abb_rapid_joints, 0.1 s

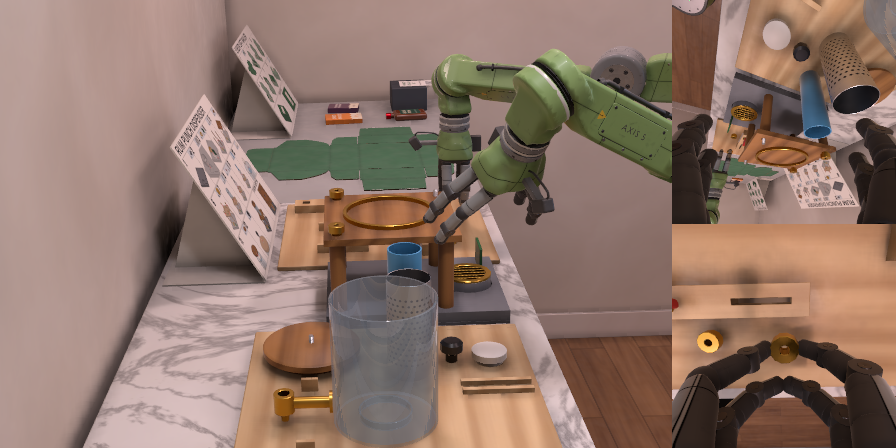R joints 11 11 67 16 38 -114 107, 585 -297 68, 1 0 -100, 17 -99 0, 20, tips 18 -17 147, 18 19 147, -18 5 143, -18 -7 143. L joints 29 -20 94 45 94 -143 -102, 513 273 242, 33 -47 -82, 82 57 0, 126, tips 18 74 146, 18 -74 147, -18 -74 147, -18 74 146. Torso joints 814. Base. Camera 483 1518 697, 18 -92 -35, -98 -17 -4
T_ROB_R: MoveAbsJ [11.4,10.8,67.4,15.8,38.1,-114.4,106.7], vmax, fine, tool0;
T_ROB_R: g_MoveTo 19.7;
T_ROB_R: Set_thumb [18.1,-16.9,146.7];
T_ROB_R: Set_index [18.4,18.8,146.5];
T_ROB_R: Set_middle [-18.4,4.9,142.6];
T_ROB_R: Set_ring [-18.4,-7.3,142.7];
T_ROB_L: MoveAbsJ [29.1,-20.1,94.5,44.9,93.8,-143.1,-101.8], vmax, fine, tool0;
T_ROB_L: g_MoveTo 126.1;
T_ROB_L: Set_thumb [18.3,74.0,146.2];
T_ROB_L: Set_index [18.4,-74.1,146.8];
T_ROB_L: Set_middle [-18.4,-74.0,146.8];
T_ROB_L: Set_ring [-18.4,73.7,146.5];
Set_torso [814.1];
Set_base [0.0,0.0,0.0];

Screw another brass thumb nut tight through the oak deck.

T_ROB_R: MoveAbsJ [11.1,10.6,67.7,15.9,38.4,-115.0,105.2], vmax, fine, tool0;
T_ROB_R: g_MoveTo 4.7;
T_ROB_R: Set_thumb [18.1,-5.9,142.7];
T_ROB_R: Set_index [18.4,2.8,141.5];
T_ROB_R: Set_middle [-18.4,2.8,141.5];
T_ROB_R: Set_ring [-18.4,-5.3,141.7];
T_ROB_L: Set_thumb [18.3,73.1,146.7];
T_ROB_L: Set_index [18.4,-74.0,147.0];
T_ROB_L: Set_middle [-18.4,-73.9,146.9];
T_ROB_L: Set_ring [-18.4,73.8,146.5];
Set_base [0.2,-0.1,0.0];
